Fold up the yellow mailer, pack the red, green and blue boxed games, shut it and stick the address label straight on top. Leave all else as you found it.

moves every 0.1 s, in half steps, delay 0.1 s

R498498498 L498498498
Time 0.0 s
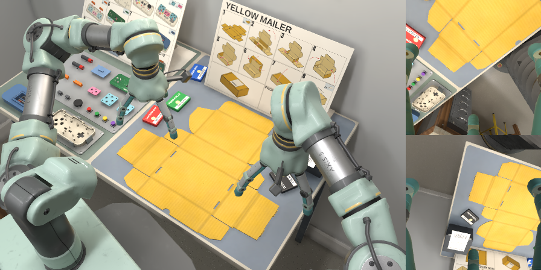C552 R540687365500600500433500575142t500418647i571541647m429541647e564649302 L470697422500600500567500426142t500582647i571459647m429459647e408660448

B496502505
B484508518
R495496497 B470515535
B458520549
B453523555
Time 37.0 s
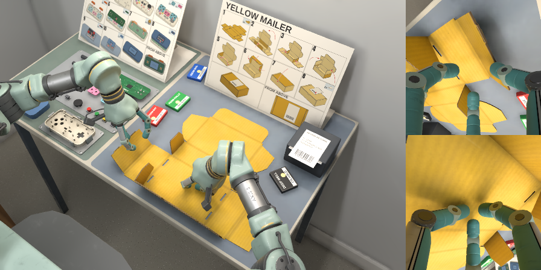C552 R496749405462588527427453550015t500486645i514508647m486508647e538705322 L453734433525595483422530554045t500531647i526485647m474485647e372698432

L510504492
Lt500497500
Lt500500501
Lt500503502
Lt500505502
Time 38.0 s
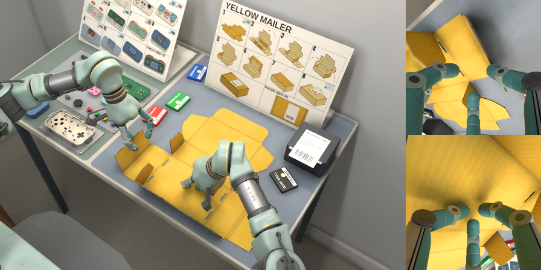C552 R496749405462588527427453550015t500486645i514508647m486508647e538706322 L455733432526595482422531554043t500529647i526485647m474485647e373697432

hold
hold
Rt500479507
L503506497t500497500
L500496498492502490500
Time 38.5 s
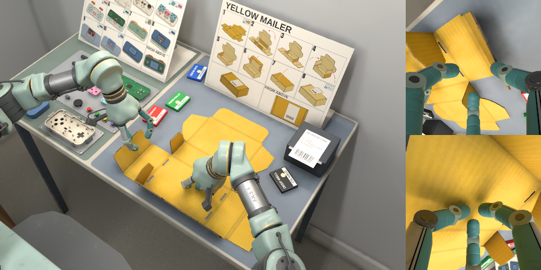C552 R496749405462588527427453550014t500487646i514508647m486508647e538706322 L455733432525595482422531554046t500534647i526485647m474485647e373697432

L496484501486502481500t500496499
L476492515488500481500t500495499
Rt500478506 L452510533496500491500t500497499
L442540541502500502500t500499500
L447560538505500507500t500501500
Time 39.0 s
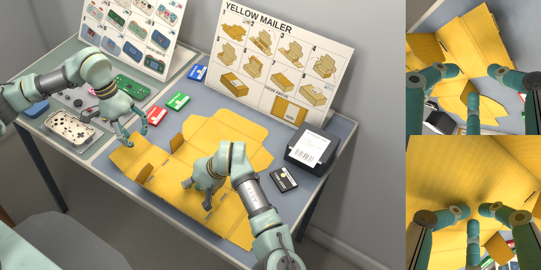C552 R496749405462588527427453550014t500487645i514508647m486508647e538706322 L450733436533591477425540553043t500529647i526485647m474485647e367700431

L462572526505500507500
L478570516505500505500
L493552505
L505526495
L519508486
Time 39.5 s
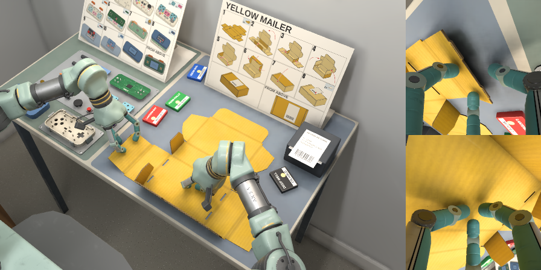C552 R496749405462588527427453550015t500486645i514508647m486508647e538706322 L443747440529593479424536554044t500530647i526485647m474485647e361705429

L529498478
L534482475498500500500
L532460476497500497500
L531444478495500495500
L531438478495500493500
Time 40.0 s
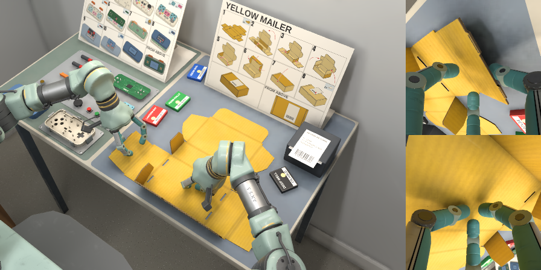C552 R496749405462588527427453550015t500486645i514508647m486508647e538706322 L449744436530593479424537553044t500530647i526485647m474485647e365705430

L534436475496500491500
L537436473496500491500
L544444469495500493500t500499500
L553454462
L558468457498500500500t500498500
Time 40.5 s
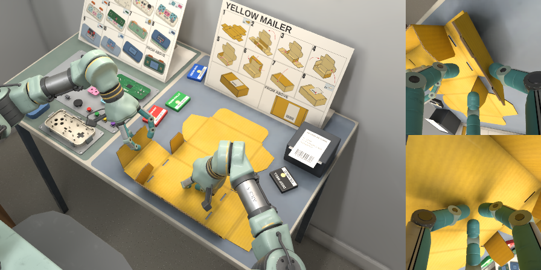C552 R496749405462588527427453550015t500486645i514508647m486508647e538706322 L458731430536590475426543552045t500532647i526485647m474485647e371701431

Rt500478508 L563476454501500504500t500497499
L565488455505500507500
L565498453508500510500t500497499
L561512456508500510500
L553520462508500510500
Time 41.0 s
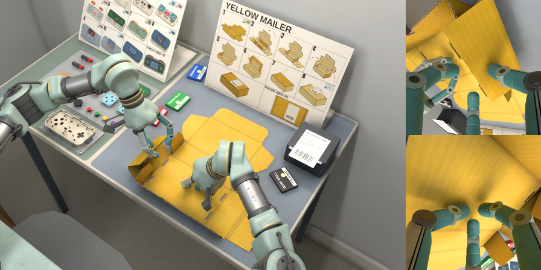C552 R496749405462588527427453550015t500486645i514508647m486508647e538706322 L472727420531592478425538553043t500529646i526485647m474485647e386698431

Rt500478507 L536520475505500507500
L517510487
L488488508497500495500t500501501
L464466525492500490500t500502501
L444454539489500485500t500503501
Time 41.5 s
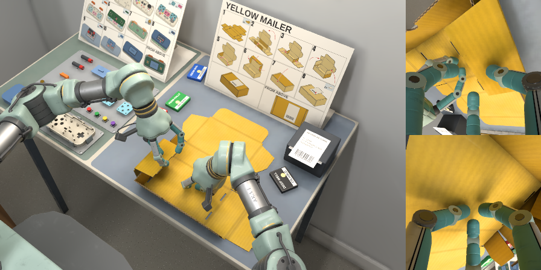C552 R496749405462588527427453550014t500486645i514508647m486508647e538706322 L476729417529594480423535554042t500527646i526485647m474485647e394697429

L435452543489500485500
R497510497 L443442529t500502501
R497496497 L457424509498500498500
R497484497 L477432495502500502500
R499474496 Lt500499500
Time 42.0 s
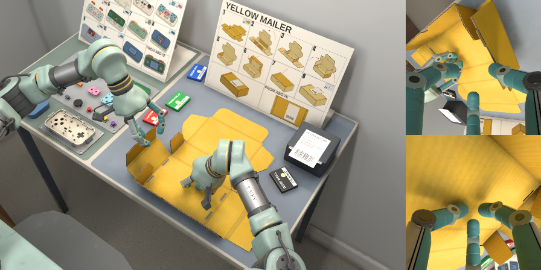C552 R495748405462588527427453550017t500482647i514508647m486508647e538705322 L465716423535590475426543552044t500531647i526485647m474485647e381693432

R501460494t500485504 L497486493t500499499
R501448494t500492501
R499454496t500506498
R498472498t500515496 L498498498
Rt500515496
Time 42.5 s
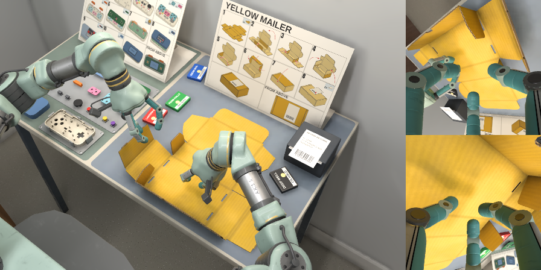C552 R496740405462588527427453550025t500471651i514508647m486508647e539700323 L464713423534591476426542552044t500530646i526485647m474485647e381689433

Rt500510497
hold
R498496498t500502499
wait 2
R498498498 L497496495
hold
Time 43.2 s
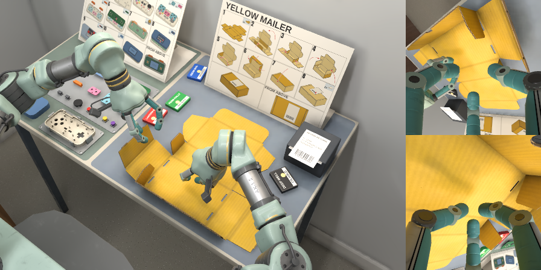C552 R495739405462588527427453550016t500484647i514508647m486508647e539700323 L464713423534591476426542552044t500530646i526485647m474485647e381689433

hold
hold
R548492494493500492500t500497500i502501500m498501500 L519508469505518503500t500503500i503499500m498499500e536504495
R597486488489500483500t500489500i509505500m490506500 L537520443509534506500t500511500i510494500m491495500
R636478484486500479500t500487500i512507500m488507500 L552530419512548509500t500519500i517490500m484490500
R641480481484500478500t500490500 L557532416512550509500t500524500i521487500m478487500
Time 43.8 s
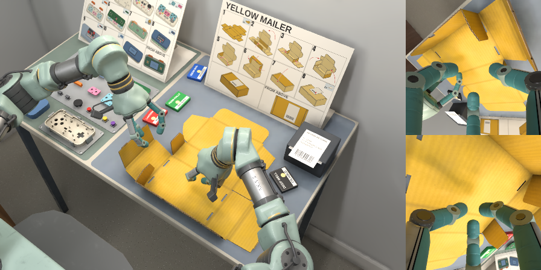C552 R502739404465591524425458552022t500480647i516509646m484509647e540696323 L466714418531592475430540560050t500534646i529484647m472484647e385690432

R637480481484500478500t500495500 L555532416512552509500t500526500i524486500m476486500
R624488484486500479500i502501500 L553532417512550509500t500520500i519490500m481489499
R588510488489500483500 L550532419512550509500
R549532492494500489500 L547536424510546508500
R517532496 L535548442509536506500
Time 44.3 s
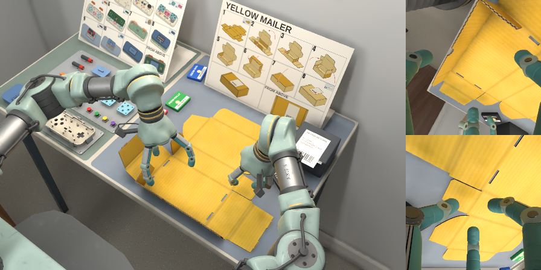C552 R532737401479597514420475555044t500470647i526515647m474515647e542685322 L479722400514596475456529585117t500567647i558467647m443467647e405687427

L520564463505522503500
R498502500 L506578481502510500500
L499584494
L496578499
L496568499
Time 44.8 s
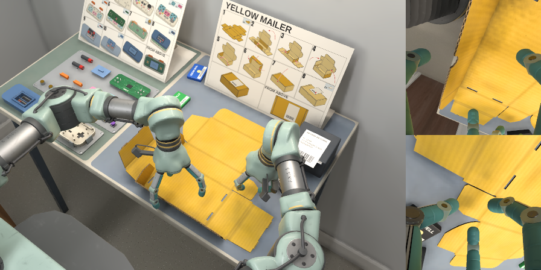C552 R535741400482597513420478555044t500470647i526515647m474515647e542686322 L484737392507597477471524593120t500568647i559467647m441466646e413693423

L498554500
L498544500
L498528500
hold
L498524500
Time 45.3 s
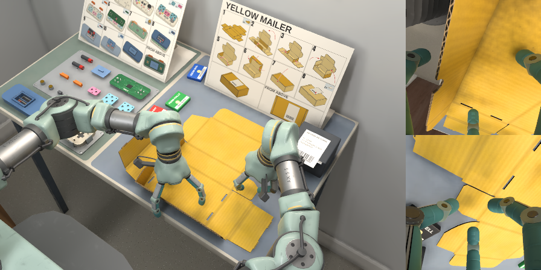C552 R534741400482598513420478555044t500470647i526515647m474515647e542686322 L484747392507598480471521593119t500567646i559467647m441466646e412699422

Lt500502501
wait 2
Lt500504501
R500498502
Lt500505501
R499498504
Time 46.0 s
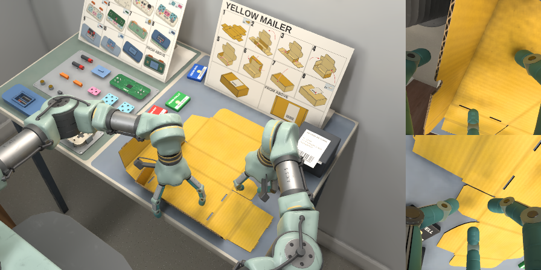C552 R534741400482597513420478555044t500470647i526515647m474515647e542686322 L484747392506598482470519594118t500566646i559467647m441466646e413698422

hold
Lt500506500
hold
hold
Lt500506500i484508501m517510501
Li479512501m521512501
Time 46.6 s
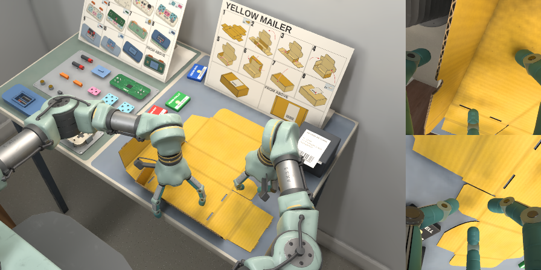C552 R534741400482597513420478555044t500470647i526515647m474515647e542686323 L484747392506598482470519594118t500567647i559467647m442466646e413698422

Li481510502m521512500
Li485509501m518510499
Li486508501m513508499
Li486508500
Li486508499
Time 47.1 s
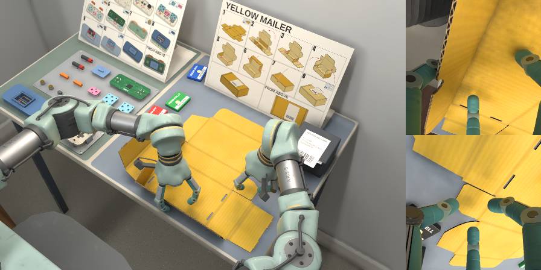C552 R534741400482597513420478555044t500470647i526515647m474515647e542686323 L484747392506598482470519594076t500566647i532482649m470482647e413698422

Li485508498
Li485509497
Li484509495
Li483510493
Li482510492
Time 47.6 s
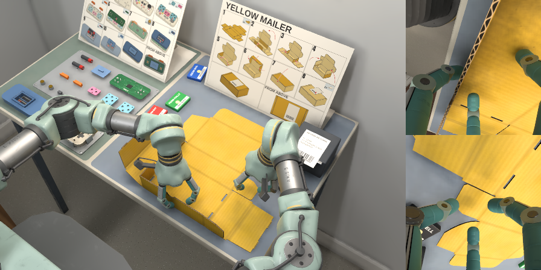C552 R534741400482597513420478555044t500470647i526515647m474515647e542686323 L484747392506598482471519594063t500567647i517490648m472484646e413698422

Li482509491
R498504502 Li482509490
R496524501
R494544501
R496548501
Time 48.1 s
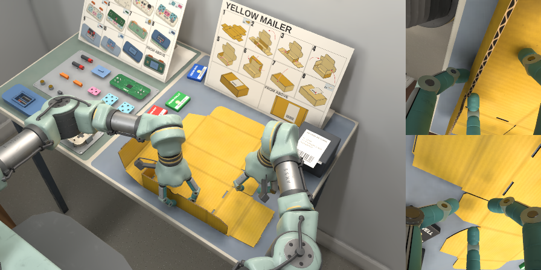C552 R534743400482597513420478555044t500470647i526515647m474515647e542687323 L484747392506598482472519594061t500570647i512494646m472484646e413698422

R496538501
R496520501500502500500
R495508503
R490504506
R488504510
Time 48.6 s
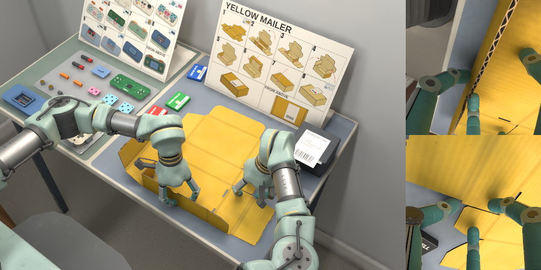C552 R534749400482598513420478556043t500471646i526515647m474515647e541691323 L484747392506598483472518594061t500571647i510495645m472484646e413698422

R483504511
R486504509
R486504509t500499501
R488504508
R491502504t500498501
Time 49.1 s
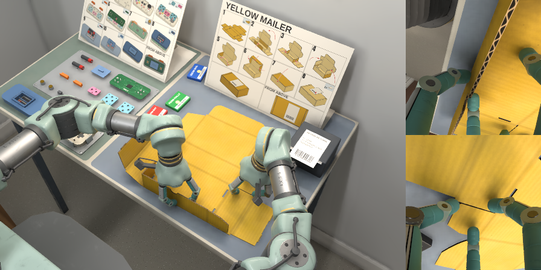C552 R532749402482598513420478556043t500471646i526515647m474515647e540691324 L484747392506598483472518594060t500571646i510495645m472484646e414698422

R493500503
R496496501
R496490501
R496482501502500502500
R498478502
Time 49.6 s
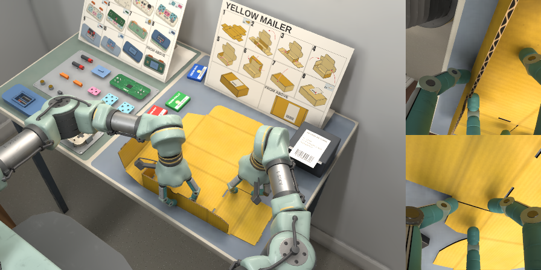C552 R531748402482598513420478556045t500469647i526515647m474515647e540691325 L484747392506598483472518594060t500571647i510495645m472484646e414698422

R495472503503500505500t500501500
R493470505t500501499
R488464508503500505500
R483462511503500507500
R478460516505500507500
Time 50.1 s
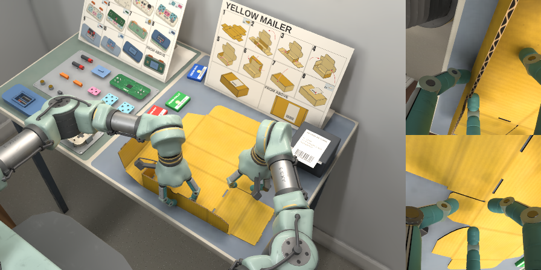C552 R530742403479597515421474556044t500470646i526515647m474515647e541689324 L484747392506598483472518594060t500571647i510495645m472484646e414698422

R474462517505500507500
R481474514
R488488508502500502500
hold
hold
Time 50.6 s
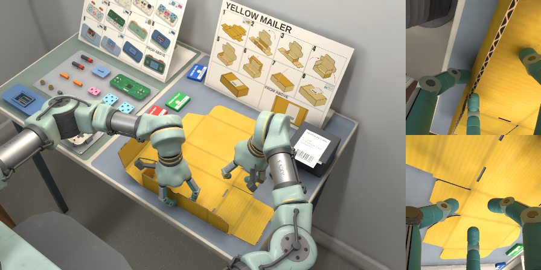C552 R526736406475595518422470555044t500470646i526515647m474515647e540686326 L484747392506598483472518594060t500571647i510495645m472484646e414698422

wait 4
R498500502
hold
hold
R529518498495494493500
R557538494491488486500
R557556494491488486500
R531560497
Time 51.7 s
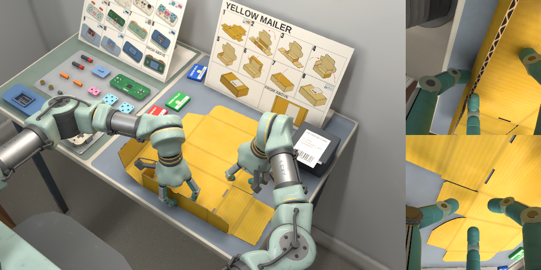C552 R530739405478596515419473553044t500470646i526515647m474515647e539686327 L484747392506598483472518594060t500571647i510495645m472484646e414698422

R508552500
R500538502
R497518503
R495508503
R490504506t500499501
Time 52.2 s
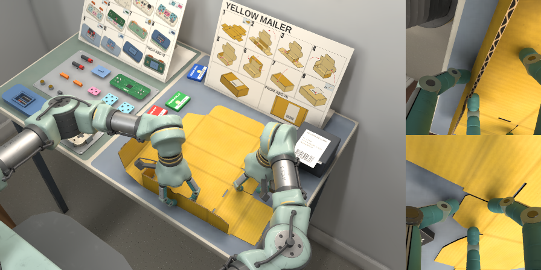C552 R535749405481597512417477551043t500471646i526515647m474515647e538690328 L484747392506598483472518594060t500571646i510495645m472484646e414698422

R486504509
R481504510
R481504510
R482504508
R484506507
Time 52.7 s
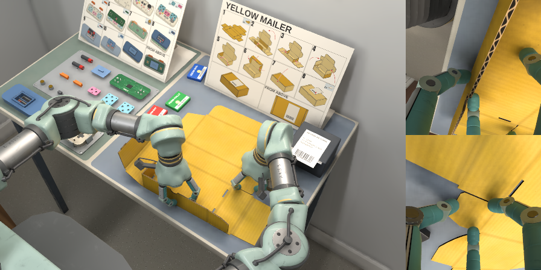C552 R533749406482598512417478551044t500470646i526515647m474515647e537690329 L484747392506598483472518594060t500571646i510495645m472484646e414698422

R487506505t500501501
R489504504
R491498504t500502501
R493494503t500503500
R493488503501500504500t500504499
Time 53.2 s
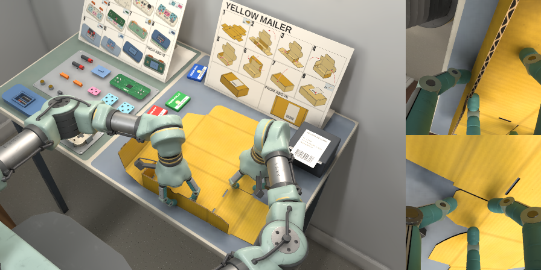C552 R532749407482598512417479551046t500467648i526515647m474515647e537690330 L484747392506598483472518594060t500571646i510495645m472484646e414698422

R493482503t500505499
R493474503503500505500t500504499
R493468503503500505500t500500499
R489464506503500507500
R483462511503500507500
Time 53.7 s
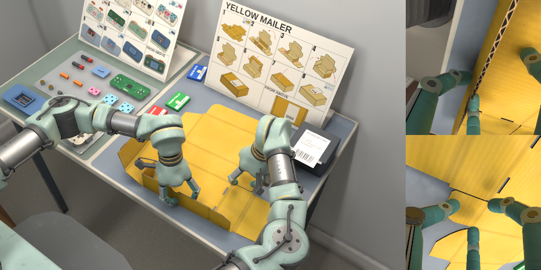C552 R531745407479597513417476551043t500471647i526515647m474515647e538688330 L484747392506598483472518594060t500572646i508495644m472484646e413698422

R476462515505500507500t500499500
R472464514505500507500
R479474512
R489486506
hold
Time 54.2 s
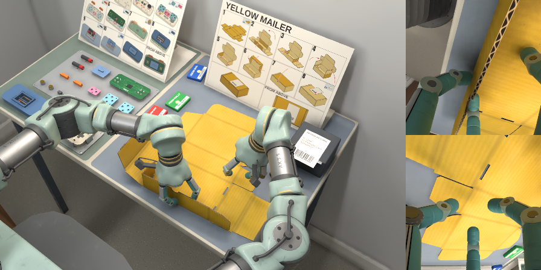C552 R526737410474595516419470550044t500470646i526515647m474515647e537686331 L484747392506598483472518594060t500573646i508495644m472484646e413698422

hold
R529516490495496493500
R555536481493494486500
R555554481493494486500
R531560490
